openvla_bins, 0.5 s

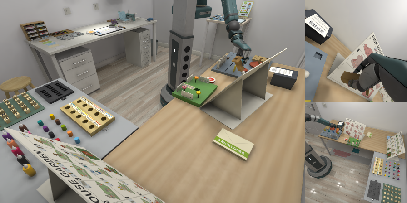R 534 -233 977, -11 95 31, 35 33 -88, 10, tips 15 29 124, 16 64 125, 6 45 63. Base. Camera 1357, -2 -79 -62

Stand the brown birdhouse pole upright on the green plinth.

118 129 126 118 59 148 0 128 128 128 128 128 128 128 128 128 128 128 128
